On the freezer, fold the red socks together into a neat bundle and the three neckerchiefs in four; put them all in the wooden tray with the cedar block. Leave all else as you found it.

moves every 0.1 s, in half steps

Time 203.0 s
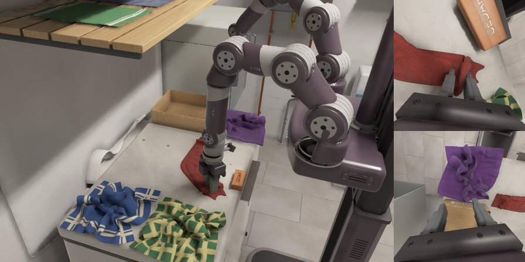C533 R544653588500600500500500400060e579548552 L515702465500600500550500414024e525576460

L498504505500500500492
L497504504
L497504504500500500493
L497504504
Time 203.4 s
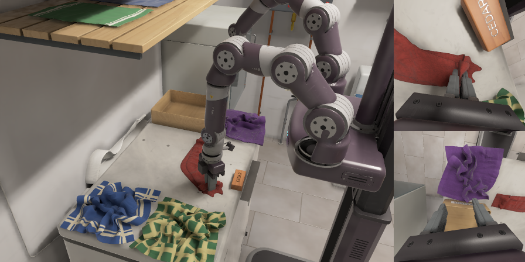C533 R544653588500600500500500400060e579548552 L515702466500600500551500414009e525576460

L497502504500500500495
L497504506500500500495
L497504504
hold
hold
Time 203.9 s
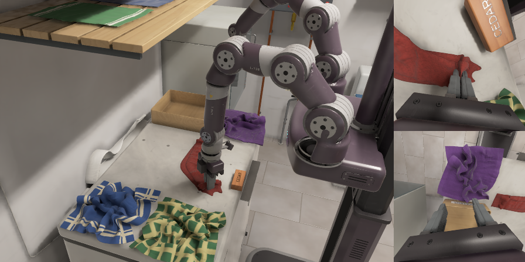C533 R544653588500600500500500400060e579548552 L514702467500600500551500414007e526576461

L501490502498504501500
L499480507496510502500
L499474510496512502500
L500470512494512501500
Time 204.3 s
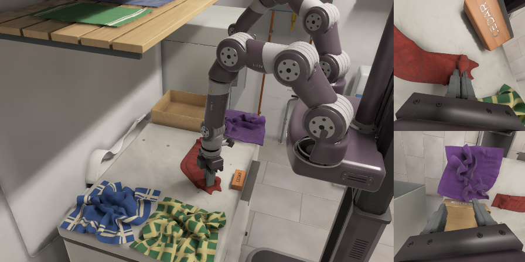C533 R543653588500600500500500400060e579548552 L514698469499600498546499411007e529573462

L501468513494512501500
L500468516495512503500
L499470519495512503500
L497470524494514501500
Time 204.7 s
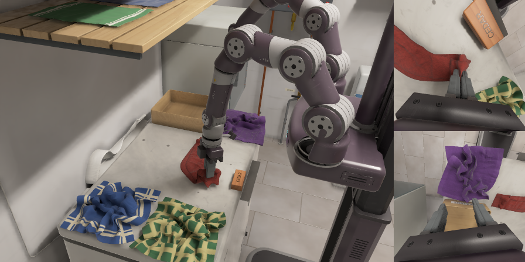C533 R544653588500600500500500400060e579548552 L513692473496600493537495407007e533568464

L498470529494514501500
L497470531494514501500
L498472533494516501500
L499474535495516503500
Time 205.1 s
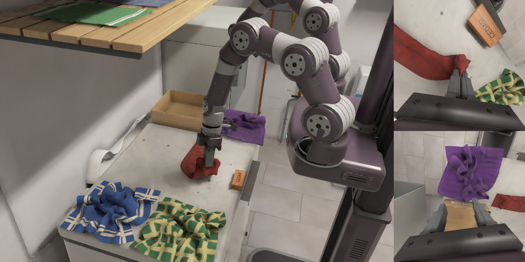C533 R544653588500600500500500400060e579548552 L513685480494599489527491404007e538565468

L496476539493514504500
L497480540492514502500
L496482543494516501500
L495484544495516503500
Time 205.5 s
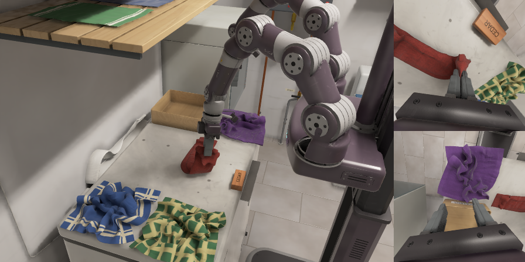C533 R544653588500600500500500400060e579548552 L511681490491598484516486402007e542564473

L495490544495516503500
L496494546494516501500
L496498546493516504500
L497502545493516504500
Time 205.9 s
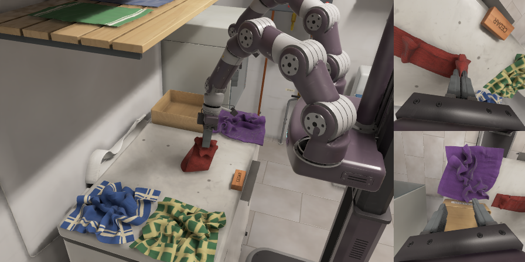C533 R544653588500600500500500400060e579548552 L510679501486597480505481402007e544568479

L496502543495516503500
L495504541495516503500
L496510539495516503500
L495514537495516503500
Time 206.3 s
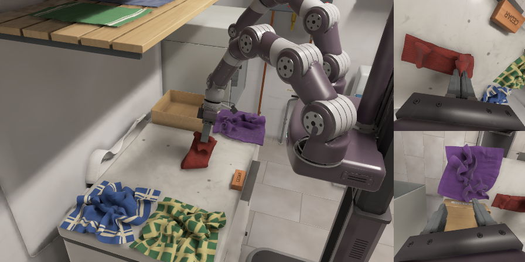C533 R544653588500600500500500400060e579548552 L509681511482596478494476403007e546574485

L498518533492516502500
L497518531495514503500
L498520529495514503500
L498522526495514503500
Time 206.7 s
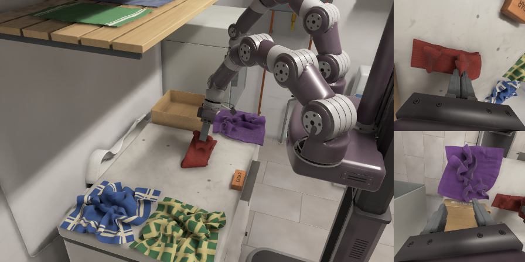C533 R544653588500600500500500400060e579548552 L508685518478594474484471406007e547583490

L499524519495514503500
L500524516495514503500
L499524514496514502500
L500522512496512502500
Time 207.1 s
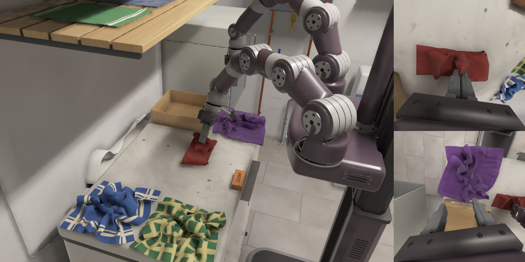C533 R544653588500600500500500400060e579548552 L508691523474593473475466409007e548591493

L499522507496512502500
L500520504496510502500
L501512502
hold
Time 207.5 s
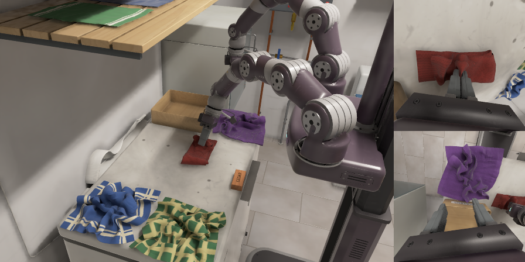C533 R544653588500600500500500400060e579548552 L508696524471591472469463412007e549597494

L502498499501502502500
hold
L501496497
hold
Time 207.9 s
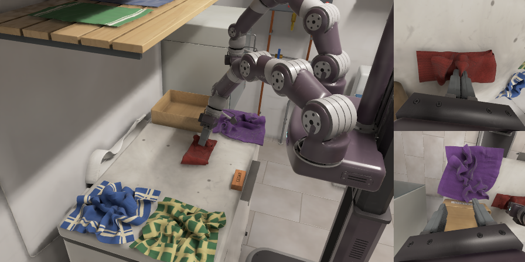C533 R544653588500600500500500400060e579548552 L508695525470591472469463412007e549597495

hold
hold
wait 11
L502494499499500498513
L500490500499500498528
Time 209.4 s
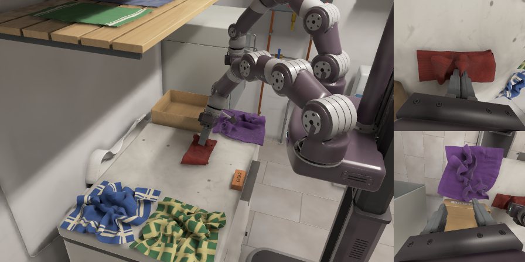C533 R544653588500600500500500400060e579548552 L508695525471591472469463412007e549597495

L500492500500500500500
L502494499500500500540
L503494501500500500540
L505494504500500500520
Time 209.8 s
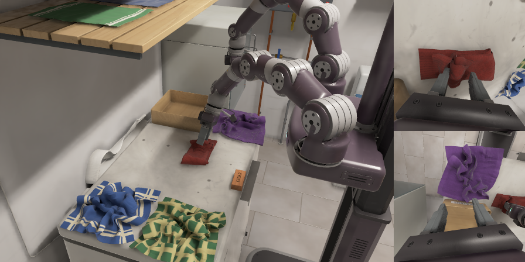C533 R544653588500600500500500400060e579548552 L508694525471591472469463412050e549596495

L508496514505500497500
L511496524511500496500
L514494529512502493500
L516492532511502491500
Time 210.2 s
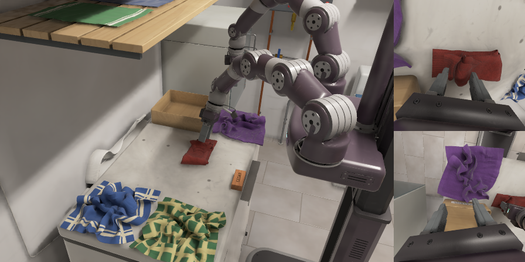C533 R544653588500600500500500400060e579548552 L510693531474594479467471410050e550596495

L513486532513502491500
L510476526515502490500
L507462512516500487500
L501450497515498485500
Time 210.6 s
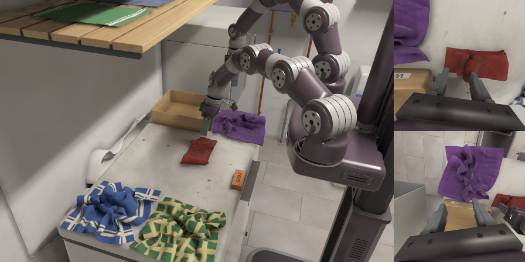C533 R544653589500600500500500400060e579548552 L512687536483598489465483408050e549591494

L494444476513496482500
L488444458512492480500
L481458442512488480500
L476472428511484483500
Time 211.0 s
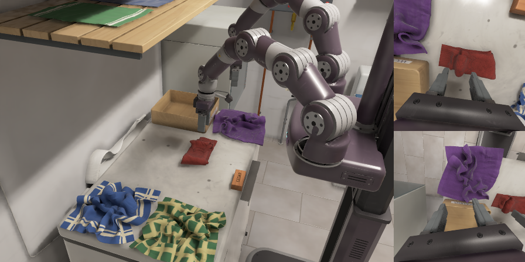C533 R544653588500600500500500400060e579548552 L508677527497600498470497405050e543577486

L474486420508482489500
L477494426503484496500
L486498455499490498500
hold
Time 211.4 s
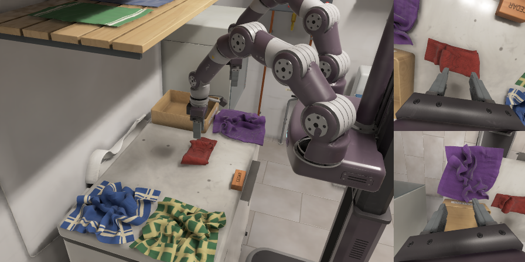C533 R544653588500600500500500400060e579548552 L504676515501600501479501402050e538570477

L501498497
R502498499
hold
hold
L502498495
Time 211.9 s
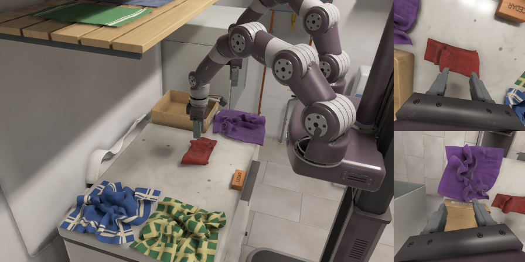C533 R544653589500600500500500400060e580548552 L504676515501600500479500402050e538570477

L502498495
hold
hold
R491500475500500500486 L498494476
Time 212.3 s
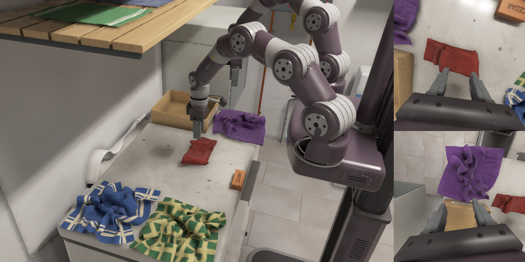C533 R543653588500600500500500400060e579548552 L504676514501600500479500402050e538570477

R478504453 L493488454500502500500
R473506439500498500500 L490484441500506500500
R472508438 L488484438500506500500
R471510439500498500500 L488484438500504500500
